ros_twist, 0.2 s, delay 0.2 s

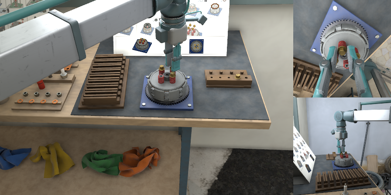R 678 -522 103, 0 -1 -100, -83 -55 0, 20. Base. Camera -12 -528 581, 74 10 -66, 9 -99 -5

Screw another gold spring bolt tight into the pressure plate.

twist: {linear: {x: 0.000, y: 0.000, z: 0.000}, angular: {x: 0.04, y: 0.02, z: 2.12}}
gripper: {position: 0.020}
cmd_vel: {linear: {x: 0.000, y: 0.000}, angular: {z: 0.00}}
